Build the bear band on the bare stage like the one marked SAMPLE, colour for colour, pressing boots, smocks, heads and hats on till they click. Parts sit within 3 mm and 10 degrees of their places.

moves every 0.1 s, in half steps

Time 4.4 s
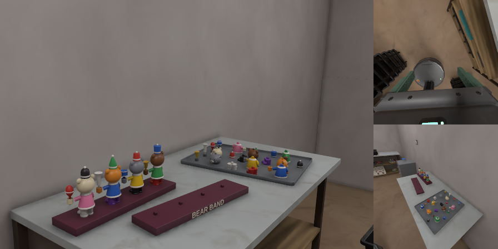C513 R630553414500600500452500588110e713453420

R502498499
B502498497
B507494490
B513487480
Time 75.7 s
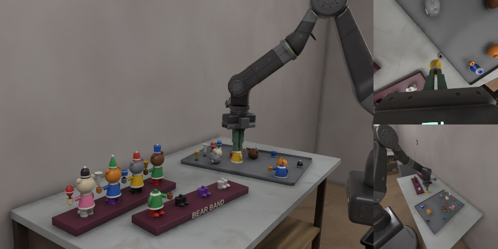C513 R545591555500600500593500537007e601466524

R451496426500536500500
R449496427498536501500
R449496427498534501500
R450496424498534501500
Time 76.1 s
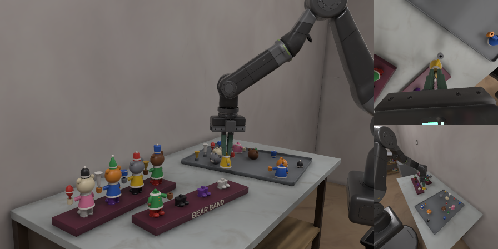C513 R533590538500600500599500511007e597468516

R450498424500536500500
R451496426501536502500
R451496426499536503500
R449496427498536501500
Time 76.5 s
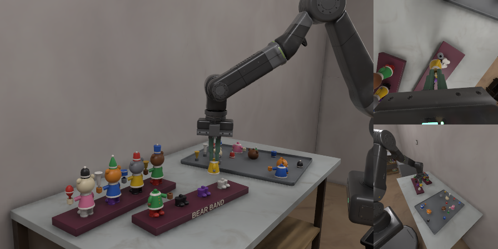C513 R521590521500600500599500483007e591472507

R451496426500534500500
R451496426500534500500
R451496426498536501500
R449496427499536503500
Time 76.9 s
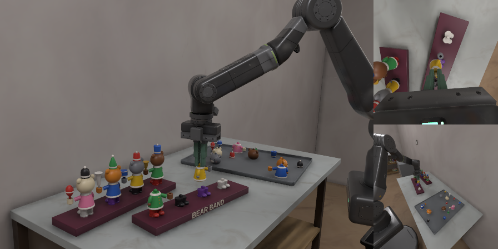C513 R510589505501600500590500457007e585477499

R450496428501534502500
R455500433500532500500
R461506441498530501500
R474512459498522501500
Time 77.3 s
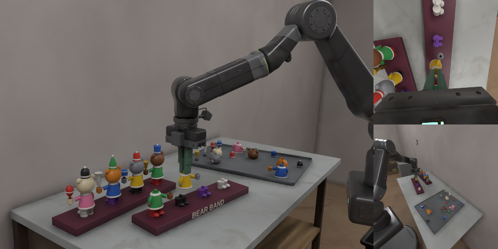C513 R499590490500600500577500436007e579484491

R488514479498514501500
R497510493
hold
hold
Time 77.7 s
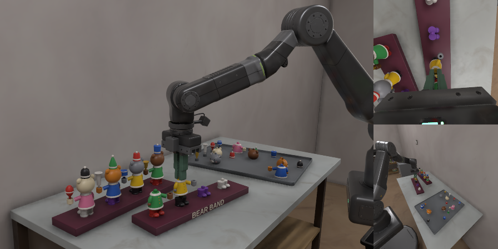C513 R497592486500600500573500431007e577487490

hold
hold
hold
R504496503
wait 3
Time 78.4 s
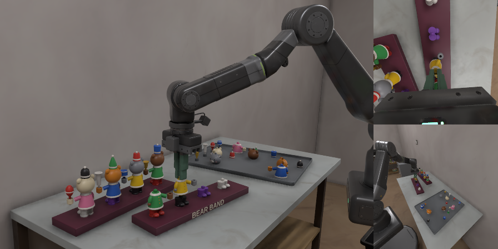C513 R497592487500600500573500431007e578487490

R504502503
R504506503
R502508504
R503510501
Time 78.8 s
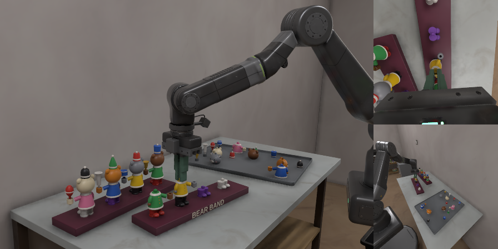C513 R497594487500600500573500431007e577487490

R503510501
R503508501
R503504501
hold
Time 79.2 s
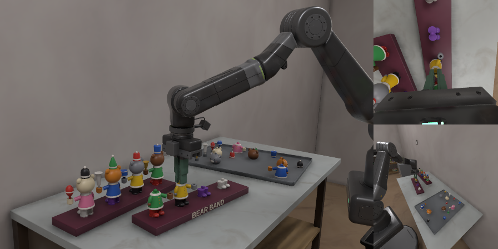C513 R497595487500600499573500431007e577488490

hold
R503506501
R503512501
R503518501
R503520501
hold
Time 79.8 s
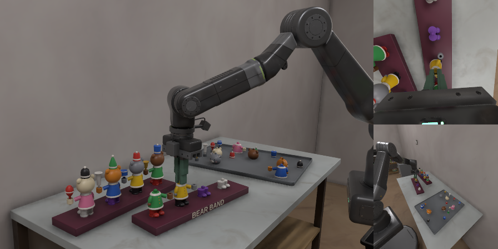C513 R497596487500600500573500431007e576488490

hold
R502510499
R502500499
R503496501
R503494501
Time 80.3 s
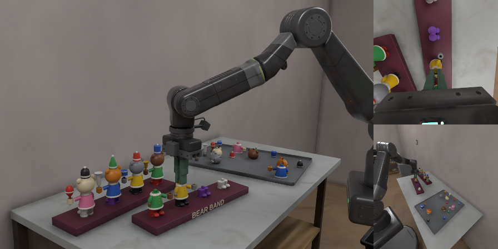C513 R497596487500600500573500431007e576488490

hold
hold
R502494499500500500513
hold
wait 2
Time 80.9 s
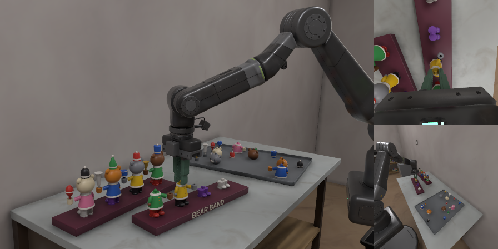C513 R497595487500600500573500431020e577488490

hold
hold
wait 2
R507478505
R515460513501496502500
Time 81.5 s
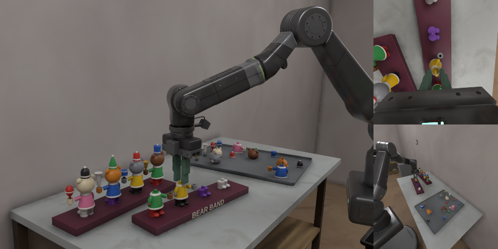C513 R498593487500600500573500431020e577487490

R541464534501492502500
R568478554500488500500
R580490566500484500500
R582502569500482500500
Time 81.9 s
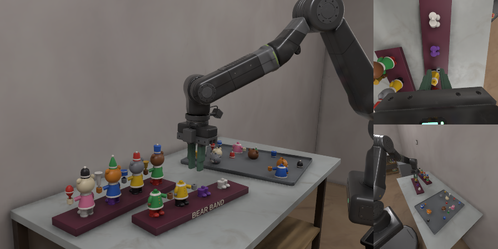C513 R510588498499600500579501438020e587476496

R582508569499482498500
R581506568501482497500
R583506567502480499500
R583506567500480500500
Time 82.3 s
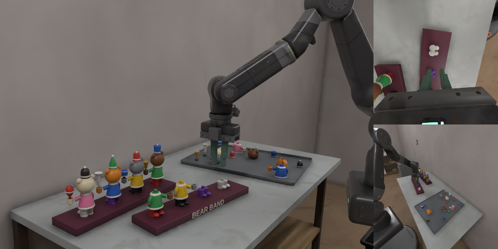C513 R528590513500600500587500450020e596469503

R581508568500480500500
R581508568500480500500
R581506568500480500500
R581506568502480499500
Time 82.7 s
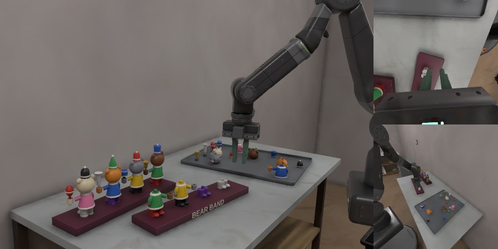C513 R546592528500600499593500464020e604463511

R583508567502480499500
R583508567500480500500
R581506568500480500500
R581506568502482499500
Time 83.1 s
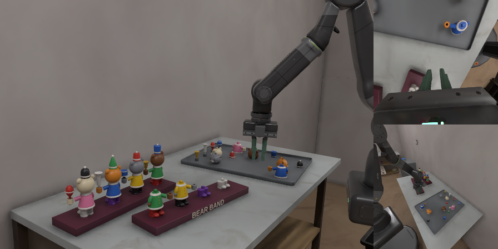C513 R564594543500600499598500480020e611460518

R581508568502482499500
R580508566502482499500
R574510562502486499500
R566514555500488500500
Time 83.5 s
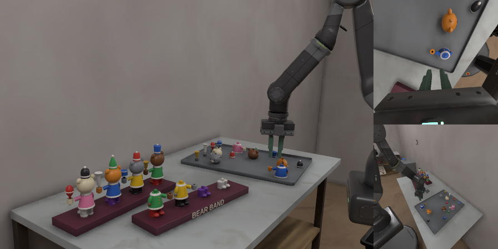C513 R581596557499600500600501492020e617458526

R547520537500490500500
R526520521502494499500
R511512508
hold
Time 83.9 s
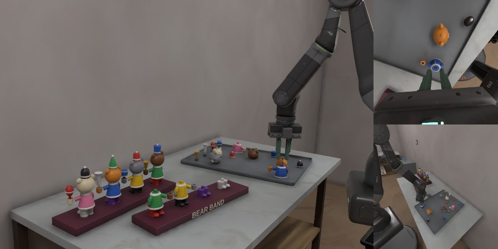C513 R588600563500600500600500497020e617459530

hold
hold
hold
R499500498
R498502496
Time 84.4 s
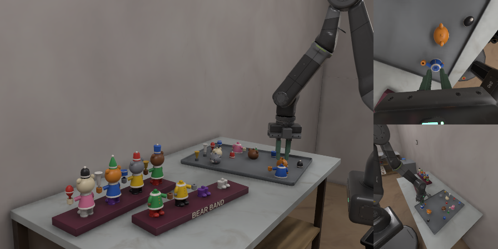C513 R588600563500600500600500497020e616459530

hold
hold
hold
R502506499
R503516501500498500500
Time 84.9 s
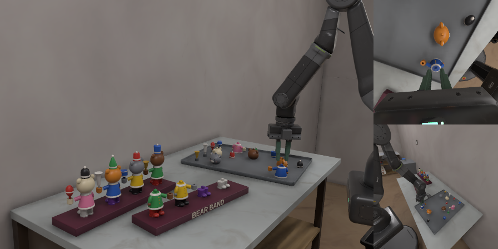C513 R588601563500600500600500497020e615460531

R503522501
R502522499
R501516497
R502508499
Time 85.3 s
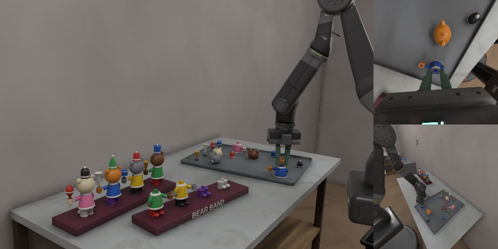C513 R588606563500600500600500498020e611462533

R502504499
hold
hold
R500498500500500500480
hold
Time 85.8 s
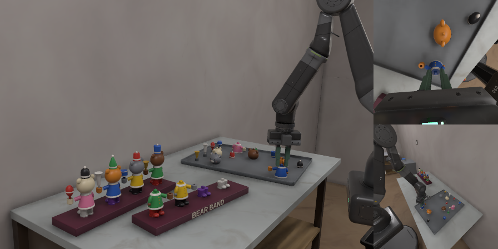C513 R588606563500600500600500498020e611463533

hold
hold
hold
hold
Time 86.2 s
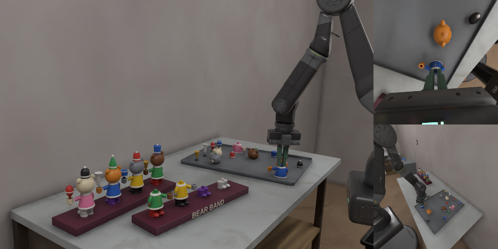C513 R588606563500600500600500498007e611463533

hold
hold
R498482496500486500500
R491466491500470500500
R473462475500446500500
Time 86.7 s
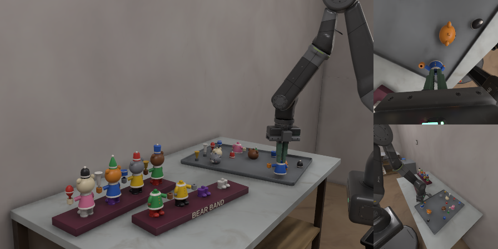C513 R586601562500600500599500515007e614461531

R455466462500422500500
R445474455500412500500
R442482452500412500500
R441486451500412500500
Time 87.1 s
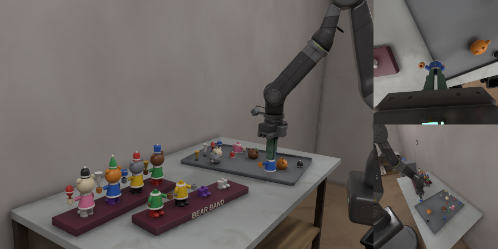C513 R574596552500600501568499573007e614459523

R441488451498412501500
R442488452498412501500
R440488453500410500500
R441488451500410500500
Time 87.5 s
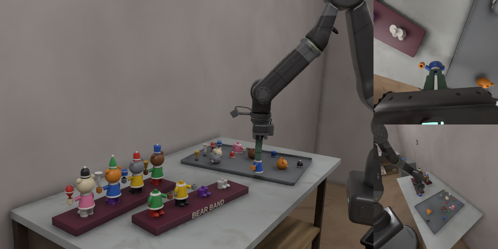C513 R560594541500600500506500600007e610460517

R441488451498412501500
R442488452498412501500
R442486452500410500500
R440486453500410500500
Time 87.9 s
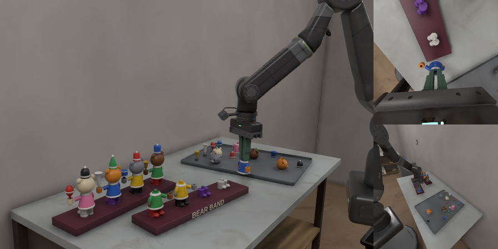C513 R546591530501600500441500581007e605463512

R440488453498412501500
R442488452499412503500
R444488452501410502500
R442486452500410500500
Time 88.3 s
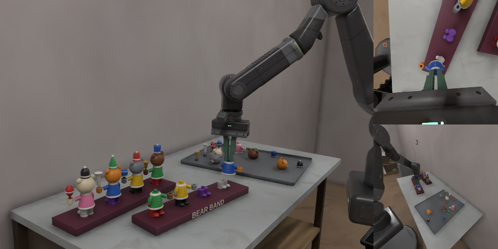C513 R533589519500600501403500525007e600466507

R440488453498412501500
R442490452498412501500
R444494452500412500500
R448504456500416500500
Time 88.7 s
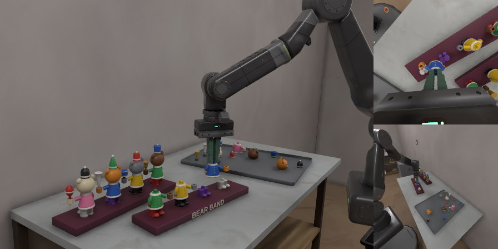C513 R519587509501600500409501459007e593471502

R454516464499424503500
R472522478499444503500
R489520490500464500500
R498510496500482500500
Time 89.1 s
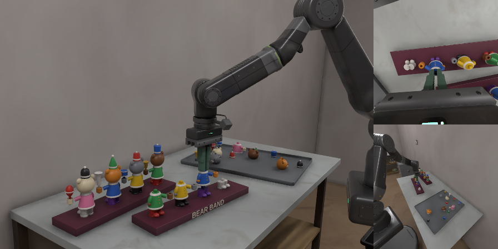C513 R514592504501600500431501428007e587476499

hold
hold
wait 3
R504498503
R504496505
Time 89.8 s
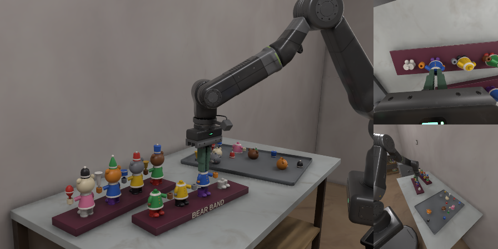C513 R514592504500600500431501428007e587476499

hold
R503498501
hold
hold
R503502501
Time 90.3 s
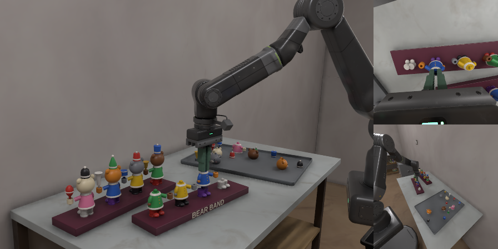C513 R514592504500600500431500428007e587476499

R503506501
R503508501
R503510501
R503510501
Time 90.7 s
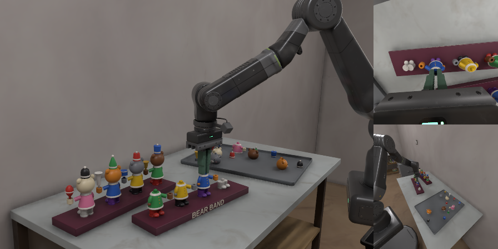C513 R514595504500600500431501428007e586477499

R503508501
hold
hold
R503508501
R503514501
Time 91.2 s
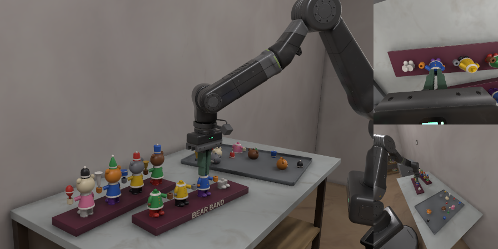C513 R514595504500600500431500428007e585478499

R503516501
R503520501
R503522501
hold
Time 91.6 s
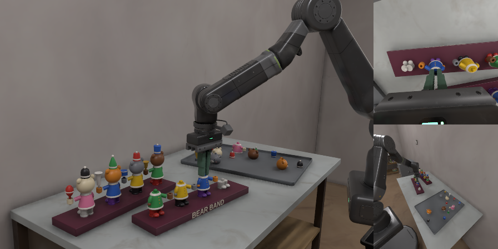C513 R514596504500600500431500428007e585478499

hold
R504510500
R504498500
R504496500
R504494500
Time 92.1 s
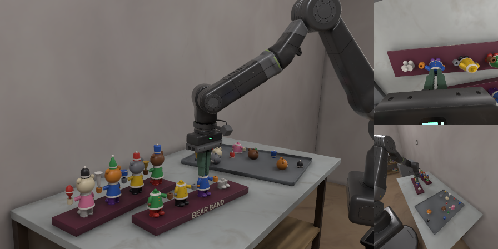C513 R514596504500600501431500428007e585478499

hold
hold
R503494501498498501513
hold
hold
